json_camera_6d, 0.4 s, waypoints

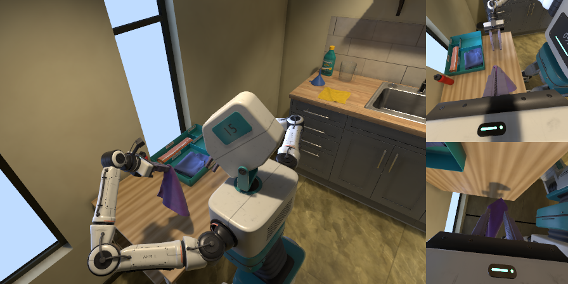R -12 133 1334, -55 81 -21, 75 36 -55, 39. L -199 110 1072, 51 19 84, 75 37 -54, 3. Base. Camera 1132, -7 -78 -62
{"right": {"position": [-0.012, 0.133, 1.334], "rotation": [0.370, 0.458, 0.808, 0.752, 0.364, -0.550], "gripper": 0.039}, "left": {"position": [-0.199, 0.110, 1.072], "rotation": [0.413, -0.910, -0.040, 0.755, 0.367, -0.544], "gripper": 0.003}, "base": [0.000, 0.000, 0.000]}

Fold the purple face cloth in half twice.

{"right": {"position": [-0.012, 0.133, 1.334], "rotation": [0.371, 0.457, 0.809, 0.752, 0.363, -0.550], "gripper": 0.039}, "left": {"position": [-0.199, 0.110, 1.072], "rotation": [0.408, -0.912, -0.042, 0.756, 0.364, -0.544], "gripper": 0.000}, "base": [0.000, 0.000, 0.000]}
